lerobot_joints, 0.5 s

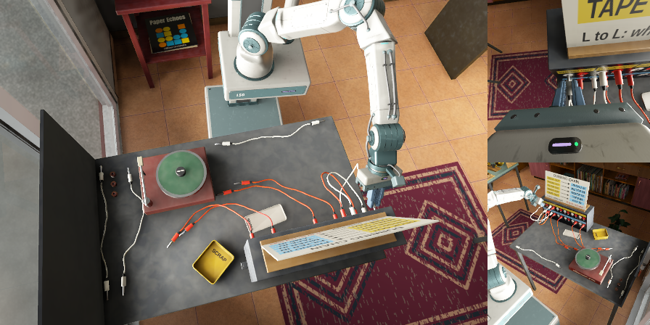R joints -60 47 -57 85 50 36 -14, 700 265 145, 57 7 -82, 11 -99 -1, 11. Torso joints 392. Camera 882 -194 1020, -37 9 -93, 12 99 5
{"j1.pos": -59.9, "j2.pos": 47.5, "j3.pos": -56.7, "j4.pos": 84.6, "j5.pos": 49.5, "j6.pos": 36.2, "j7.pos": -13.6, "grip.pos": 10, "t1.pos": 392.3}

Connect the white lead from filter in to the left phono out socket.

{"j1.pos": -58.6, "j2.pos": 48.8, "j3.pos": -56.9, "j4.pos": 82.1, "j5.pos": 51.2, "j6.pos": 37.8, "j7.pos": -14.6, "grip.pos": 24, "t1.pos": 392.2}
